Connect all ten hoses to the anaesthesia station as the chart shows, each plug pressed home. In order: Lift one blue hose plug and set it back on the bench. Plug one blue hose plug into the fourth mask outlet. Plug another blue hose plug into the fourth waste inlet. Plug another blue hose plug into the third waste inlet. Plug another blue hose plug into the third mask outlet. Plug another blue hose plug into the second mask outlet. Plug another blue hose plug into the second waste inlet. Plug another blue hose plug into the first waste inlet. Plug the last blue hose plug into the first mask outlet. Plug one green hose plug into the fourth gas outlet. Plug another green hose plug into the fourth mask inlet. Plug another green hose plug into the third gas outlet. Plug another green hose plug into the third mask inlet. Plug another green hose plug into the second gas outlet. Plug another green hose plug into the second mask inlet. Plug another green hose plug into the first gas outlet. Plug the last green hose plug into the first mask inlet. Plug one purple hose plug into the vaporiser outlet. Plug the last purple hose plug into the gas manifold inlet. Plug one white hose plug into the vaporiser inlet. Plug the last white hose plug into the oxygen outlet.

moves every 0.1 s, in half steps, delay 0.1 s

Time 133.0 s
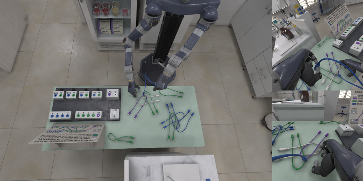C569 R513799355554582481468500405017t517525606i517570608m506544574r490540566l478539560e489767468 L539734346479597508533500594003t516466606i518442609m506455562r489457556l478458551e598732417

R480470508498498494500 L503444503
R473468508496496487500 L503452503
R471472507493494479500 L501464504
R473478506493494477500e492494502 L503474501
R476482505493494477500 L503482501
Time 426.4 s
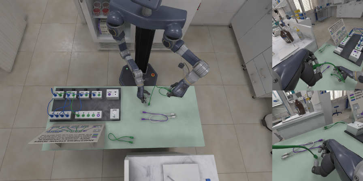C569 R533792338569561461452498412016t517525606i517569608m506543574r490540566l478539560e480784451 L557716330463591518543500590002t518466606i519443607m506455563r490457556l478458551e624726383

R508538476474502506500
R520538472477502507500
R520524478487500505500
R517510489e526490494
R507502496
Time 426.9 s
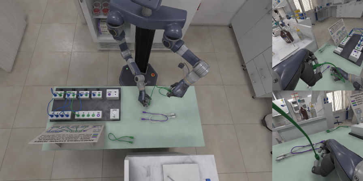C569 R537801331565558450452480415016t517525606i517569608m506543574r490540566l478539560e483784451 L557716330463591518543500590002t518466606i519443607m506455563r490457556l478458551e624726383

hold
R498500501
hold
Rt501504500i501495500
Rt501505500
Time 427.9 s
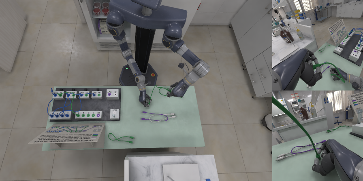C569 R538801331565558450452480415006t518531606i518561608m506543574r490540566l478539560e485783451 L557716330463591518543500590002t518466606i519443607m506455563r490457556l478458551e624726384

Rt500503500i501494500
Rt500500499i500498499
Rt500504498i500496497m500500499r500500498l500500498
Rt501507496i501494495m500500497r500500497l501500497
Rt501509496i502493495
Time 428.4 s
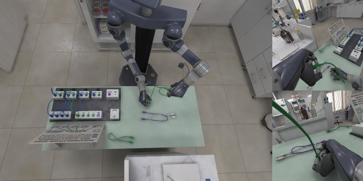C569 R538801331565558450452480415004t518532606i518557608m506543573r490540565l478539559e485783451 L557716330463591518543500590002t518466606i519443607m506455563r490457556l478458551e624726384

Rt501509496i502491495m500500497r500500497l501501497
Rt500508497i502490495m500500497r500500497
Rm500500497l500500498
Rm500500497r500500497l500500498
hold
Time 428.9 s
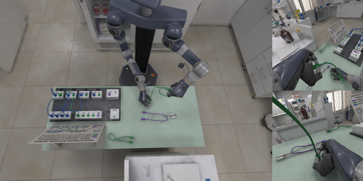C569 R538801331565558450452480415002t518533606i519557608m506543568r490540561l479540555e485783451 L557716330463591518543500590002t518466606i519443607m506455563r490457556l478458551e624726384

Rm500500497r500501497l500501498
hold
Rm500500497r500501498l500501498
hold
hold
R499490503t501512494i502486492m500501499r499501499 L501490502
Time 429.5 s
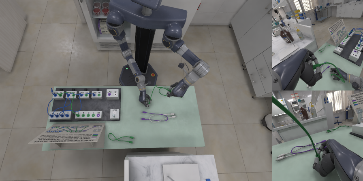C569 R538801331565558450452480415002t518533606i519557609m506543564r490541557l478541552e485783451 L557716330463591518543500590002t518466606i519443607m506455563r490457556l478458551e624726384

R499480503t501515492i503483489l500501499 L504488500499504498500
R496474502t501516491 L509528500498508496500
R498476501t501517491i504482488r500501499 L514574497497510495500e503550523
R499498503 L516594496497510495500e503560532
R499518503 L514596497497510495500e498562532
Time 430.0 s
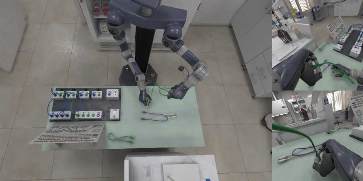C569 R538797331565558450452480415002t519534606i518557609m506544563r490542556l478542551e485783450 L560725329467593518549500587002t518466606i519443607m506455563r490457556l478458551e624730386

R498524501 L515596499495510494500e495562534
R498516501 L515594499495510494500e492558533
R499506503 L514594497497510495500e489552532
L514596497497510495500t501493497e488548533
L514594497496510496500e485546532
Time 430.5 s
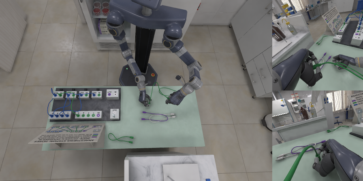C569 R538801331565558450452480415002t519533606i518557609m506544563r490543556l478542551e485783451 L565753327473595519557500582002t518466606i519443607m506455563r490457556l478458551e623746395

L516594496495510494500t501492496i501509495e484544530
L516594496495510494500t502490495i502511494e483540529
L514596497497510495500t501488494i502512493e482536527
L514596497497508495500t502486493i503513492e483532524
L514594497496508496500t502485492i500515490
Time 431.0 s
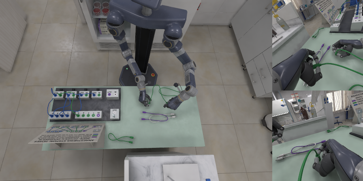C569 R538801331565558450452480415002t519533606i518557609m506544563r490543556l478542551e485782451 L569780326480596518565500576002t517466606i523444607m506455563r490457556l478458551e618758404

L513594498496508496500
L509592500496506496500t503487493i503513492
L505572502496504497500t502485492i503514491
L501548502
L498524501t502487493i503513492
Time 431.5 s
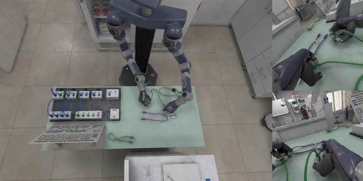C569 R538801331565558450452480415002t519533606i518557609m506544563r490543556l478542551e485783451 L573804325483597516569500572002t518466606i519443607m506455563r490457556l478458551e613766409

Lt502492496i502509495m500500499
Lt501495498i501506497
hold
Li501507496
hold
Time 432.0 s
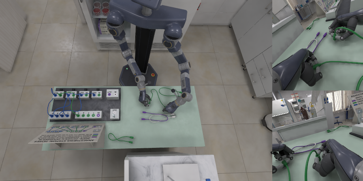C569 R538801331565558450452480415002t519533606i518557609m506544563r490543556l478542551e485783451 L572806325484597516569500572002t518466606i518443608m506455562r490457556l478458551e612767409

L499502503t500496498i501505497e506496499
L499508503t500498499i500504498m500500501
L501510502i500503498
L499510503t500499499m500500502r500501501l500500501
L498508501496500497500m500500502r500501502l501501502
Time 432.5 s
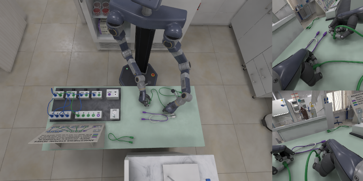C569 R538801331565558450452480415002t519533606i518557609m506544563r490543556l478542551e485783451 L573808325483597516569500572003t518467607i518442608m506455563r490457556l478458551e612767410

Rt500517491i504482487m500501499r500501500 L498502501491500491500t500500499i500503498m500501503r500501503
L499500503485500483500i500502499m500501503l501501502
L499500503480500479500r500501502l500501502
L497500504478500475500m500500502
L497498504478500473500r500501501
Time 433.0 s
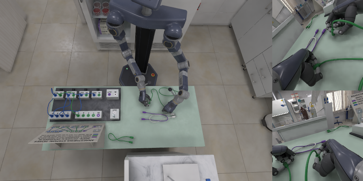C569 R538801331565558450452480415003t519533606i518557609m506545562r490543556l478542551e485783450 L573809325497600503569500572003t518467606i518442607m506456566r490458559l479460554e611769413

L499498503477500476500
L499498503477500476500
L497500504477500476500
L496500502477500476500e480516530
L496500502478500473500
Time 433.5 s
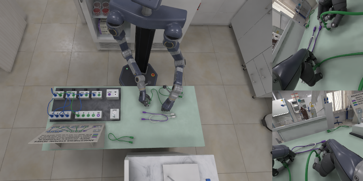C569 R538801331565558450452480415003t519533606i518557609m506545562r490543556l478542551e485783450 L574808324520596480569500572003t518467606i518442607m506456567r490459560l478460554e606774422

L497500504478500473500
L499500503477500476500t500499500
L499502503477500476500t500498499i501503499
L499500503478500475500m500500499r499499499e470512533
L498500501478500475500i501504498m500500498l500499499e489502528
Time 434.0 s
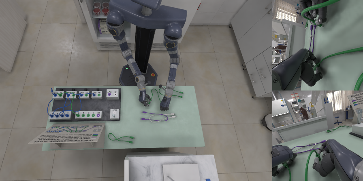C569 R538801331565558450452480415003t519533606i518557609m506545562r490543556l478542551e485783450 L574808324541582460569500572003t518467606i519442607m506456567r490459560l478460554e597780432

L498502501480500479500t500499500i500504499r500499498e505496522
L499500503485500483500i500503499r500500499e513494513
L499500503490500489500i500504499
Ll501500500
Lt500500499i501503499m500500501r500500501l501500501
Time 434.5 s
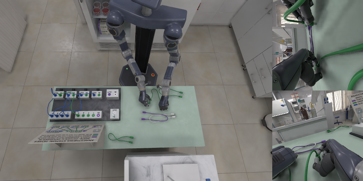C569 R538801331565558450452480415003t519533606i518557609m506545562r490543556l478542551e485783450 L574807323553568449569500572003t518467606i518442608m507456565r490458558l478459553e597779437

Lm500500502
Lr500500502
Lt500497499i501505497l500501501
Rt499517491 Lt500493497i501508495r500501500
Lt501488495i502512493m500500498r500500498l500500499
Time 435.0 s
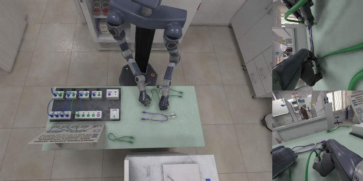C569 R538801331565558450452480415003t519533606i518557609m506545562r490543556l478542551e485783450 L574807323553568449569500572003t518467606i519442608m507456567r490458560l478460554e597779437

Lt502486493i503514491m500500497l501499498
L499496503i503515491r500499497e509496495
L499490503t502484492i503516490m500499498l500499498e516494492
L498480501t501486493i503514491m500499498r500499498e523490488
L500470500t500491495i501510494l500499498e531486482
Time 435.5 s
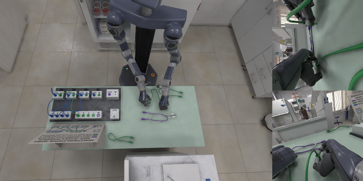C569 R538801331565558450452480415003t518534606i518557609m506545562r490543556l478542551e485783450 L574806323553568450569500572003t518467607i519443608m507456564r490458557l478459552e599778436

L499474503t500494497i500507496r500499498e528488484
L499486503e512494492
L498494501
Lr499500500
hold
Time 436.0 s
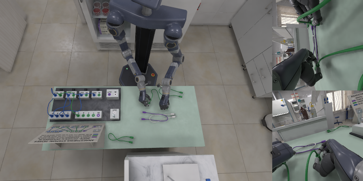C569 R538801331565558450452480415003t518534606i518557609m506545562r490543556l478542551e485783450 L574802323553568449569500572003t518467607i518442608m507455563r490457555l478458550e604776434

hold
R489488496500504500500
R475474490501508497500
R465460484501512497500
R460454482501514497500 L499494503
R457450481503514496500 L499472503e524486481
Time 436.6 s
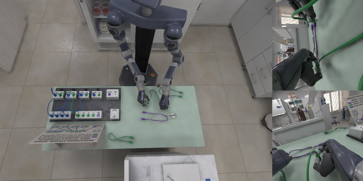C569 R533797329562558447447481417003t517534606i518557609m506545562r490543556l478542551e485782450 L574802323553568449569500572003t518467607i518442608m507455563r489457555l478458550e604776434

R456450480503514496500t501516492i504481486 L495448498501498502500e532480461
R456450480501514497500 L481436485510492511500e510490432
R454452481501516497500 L468432472516486519500
R453452479501516497500 L456438466518484522500t500493496i502509495
R456452480501514497500 L456448466519482524500t500494497i501508495
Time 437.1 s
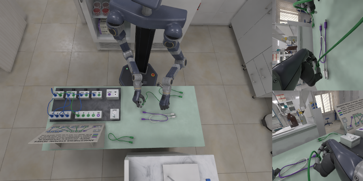C569 R520783323556557440435485425002t516534606i519557609m506545562r490543556l478542551e489781446 L571789320550576457565500576003t518467607i518442608m507455563r489457555l478458550e607773419

R457450481503514496500 L456452466517482525500
R457450481503514496500 L456452466514484524500
R457452481501516497500 L457454468514484524500i502508495
R454452481501516497500 L459454467514482527500
R456452480501514497500 L458454465512482528500
